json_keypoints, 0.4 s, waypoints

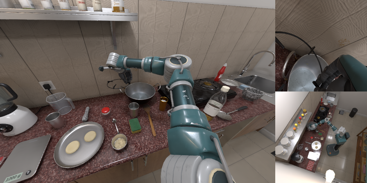R 602 -450 1089, -17 -19 -97, 65 -76 4, 0, tips 15 41 124, 20 55 126, 4 54 125, -12 48 121, -28 51 110. Base. Head -46 35. Camera 115 -69 1432, 57 -59 -58, -72 -69 0
{"arm": {"points": [621.8, -426.6, 1204.7, 595.5, -442.2, 1088.2, 608.4, -457.4, 1089.1], "thumb": [15.1, 40.8, 123.9], "index": [20.4, 54.9, 125.9], "middle": [4.0, 54.0, 125.3], "ring": [-12.4, 47.9, 121.4], "little": [-27.8, 50.7, 109.5]}, "base": [0.0, 0.0, 0.000], "head": [-0.805, 0.611]}

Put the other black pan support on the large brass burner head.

{"arm": {"points": [504.3, -549.9, 1201.3, 475.6, -556.9, 1084.6, 481.6, -576.0, 1086.0], "thumb": [16.0, 58.2, 116.9], "index": [19.9, 42.0, 120.5], "middle": [4.4, 49.0, 122.9], "ring": [-12.4, 48.0, 121.6], "little": [-27.7, 50.7, 109.5]}, "head": [-0.804, 0.611]}
